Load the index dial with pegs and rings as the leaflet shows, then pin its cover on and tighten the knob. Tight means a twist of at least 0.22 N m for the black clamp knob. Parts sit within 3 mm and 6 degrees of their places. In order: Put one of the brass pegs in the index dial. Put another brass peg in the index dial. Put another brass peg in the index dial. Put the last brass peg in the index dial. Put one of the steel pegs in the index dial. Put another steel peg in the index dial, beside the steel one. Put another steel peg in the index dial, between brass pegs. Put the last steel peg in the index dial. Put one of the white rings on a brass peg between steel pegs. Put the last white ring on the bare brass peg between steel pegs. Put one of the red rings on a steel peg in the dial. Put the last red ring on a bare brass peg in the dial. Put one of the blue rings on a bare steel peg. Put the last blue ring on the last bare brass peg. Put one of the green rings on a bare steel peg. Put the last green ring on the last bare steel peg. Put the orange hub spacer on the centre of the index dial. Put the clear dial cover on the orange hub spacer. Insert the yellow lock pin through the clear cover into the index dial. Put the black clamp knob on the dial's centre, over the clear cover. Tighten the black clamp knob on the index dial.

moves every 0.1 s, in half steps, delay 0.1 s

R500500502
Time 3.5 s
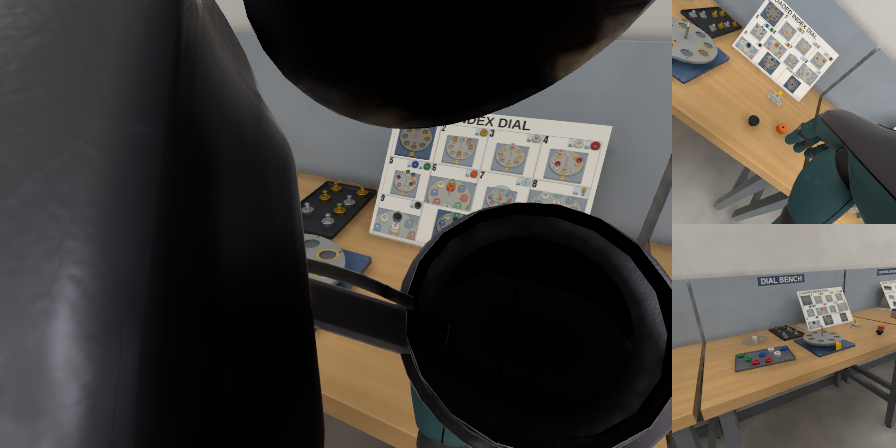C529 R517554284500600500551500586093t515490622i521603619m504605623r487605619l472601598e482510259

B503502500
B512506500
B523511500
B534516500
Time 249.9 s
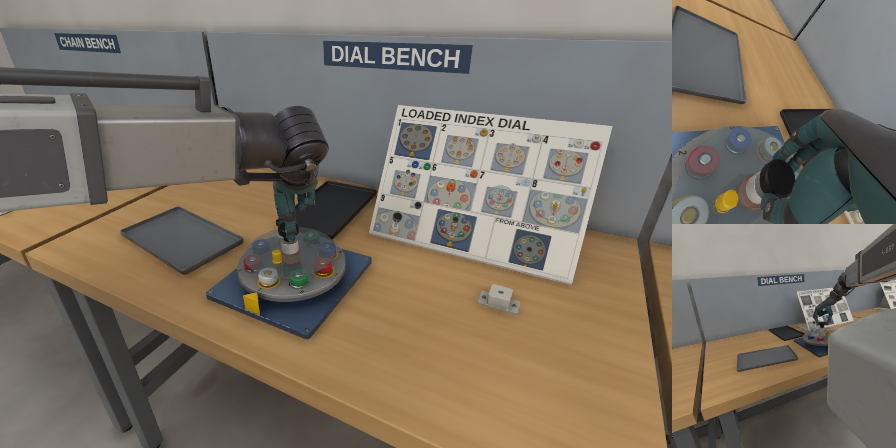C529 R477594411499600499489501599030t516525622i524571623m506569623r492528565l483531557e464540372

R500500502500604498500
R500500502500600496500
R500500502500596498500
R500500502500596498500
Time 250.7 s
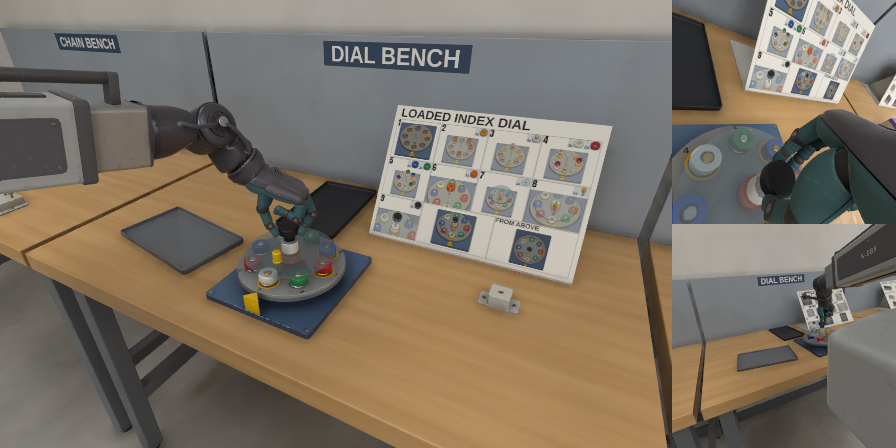C529 R477594411499600501597501525030t515524622i524570623m506569623r492529565l483531557e435540385

R504502502498608500500t503516495i499493499m500492497r500500498l501500500
R504502502496608500500
R502500502496608502500
R504502502496608502500t503518495m500492498
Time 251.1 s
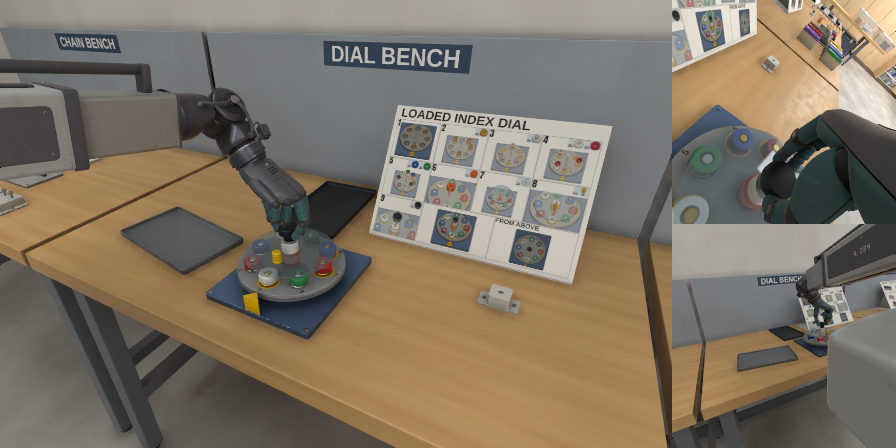C529 R477594411500600502585501448030t514524622i524570623m506569623r492529565l483531557e438541405

R504502502498602502500
R504500502498592502500
R504500500498578502500
R504502500498556502500
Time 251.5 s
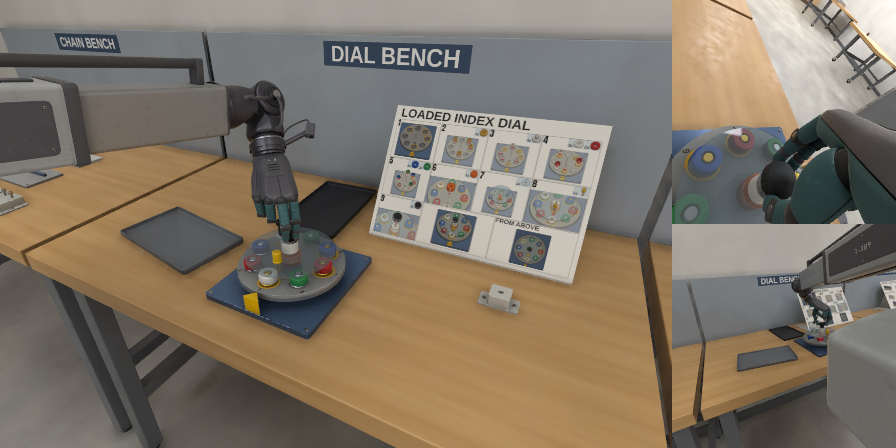C529 R477594412501600501516501401030t514524622i524570623m506570623r492528564l483531557e453541419

R504500500500534502500t505516496m500491497
R502500500500516502500
hold
hold
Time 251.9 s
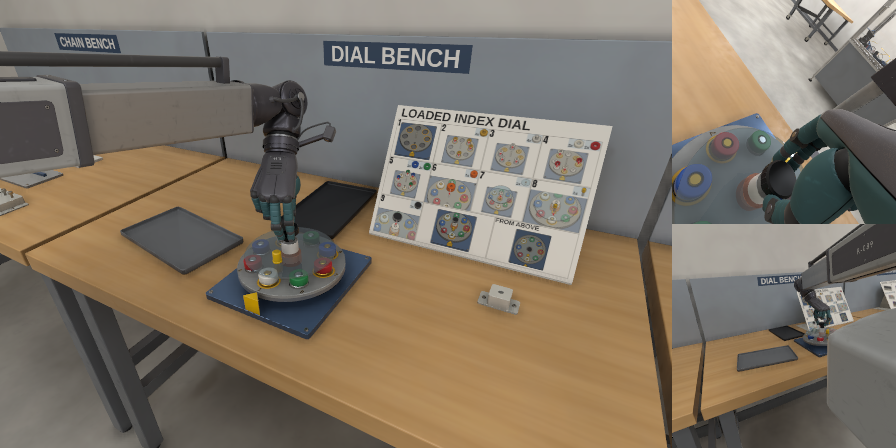C529 R477594412500600500487501401030t514524622i524570623m506570623r492528564l483531557e461541421

Rt503513497i499494499m500493498
Rt501505499i499498500m500498499r500500499
Rt500499500i500501500m500501500r500499500l501500500
Rr499500500l499500500
Rt500499500i500501500m500501500r500501500l499500500
Ri500501500m500501500r500501500l500500501
Rt501498500i500503500m500503500l501500500
Rt501495500i500504500m500504500
